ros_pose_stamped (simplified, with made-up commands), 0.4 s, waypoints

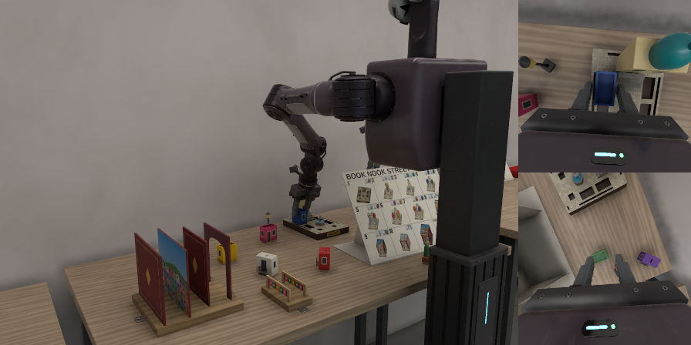R 488 -295 210, 11 29 -95, 94 -35 0, 37. L 569 1 69, 34 0 -94, -2 -100 0, 42. Base. Camera -687 969 532, 83 -52 -19, -53 -85 -2
right_pose: {position: {x: 0.4878, y: -0.2954, z: 0.2100}, orientation: {x: -0.813, y: -0.562, z: -0.127, w: 0.089}}
right_gripper: {position: 0.0370}
left_pose: {position: {x: 0.5692, y: 0.0011, z: 0.0690}, orientation: {x: 0.985, y: -0.009, z: 0.172, w: 0.001}}
left_gripper: {position: 0.0423}
base: {forward: 0.0000, left: 0.0000, turn_left: 0.000}

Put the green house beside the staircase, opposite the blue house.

right_pose: {position: {x: 0.4802, y: -0.2963, z: 0.1766}, orientation: {x: -0.893, y: -0.435, z: -0.107, w: 0.053}}
right_gripper: {position: 0.0640}
left_pose: {position: {x: 0.5674, y: 0.0095, z: 0.1033}, orientation: {x: 0.986, y: 0.008, z: 0.169, w: -0.002}}
